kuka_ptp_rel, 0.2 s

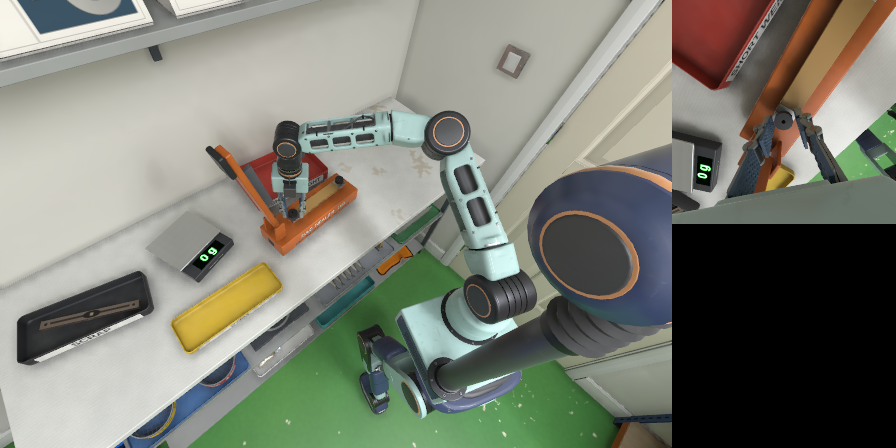R joints 0 58 69 81 -54 77 -92, 485 349 108, 1 1 -100, -29 -96 -1, 37. Torso joints 328. Base. Camera -80 453 873, 52 -23 -82, -32 -94 6

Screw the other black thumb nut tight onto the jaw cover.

PTP_REL {A1 0.74, A2 1.84, A3 2.72, A4 -0.02, A5 -2.45, A6 1.68, A7 -22.78}
GRIP(36.4)
